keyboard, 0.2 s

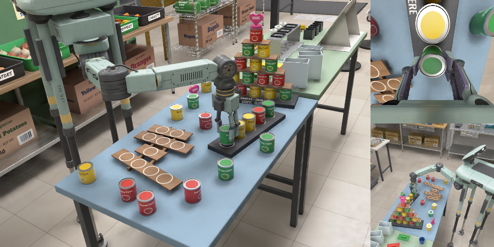R 96 694 1180, 0 100 0, 72 -1 -69, 52. Base. Camera 769, -4 48 87, 100 8 0

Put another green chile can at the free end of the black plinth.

> f7 x9
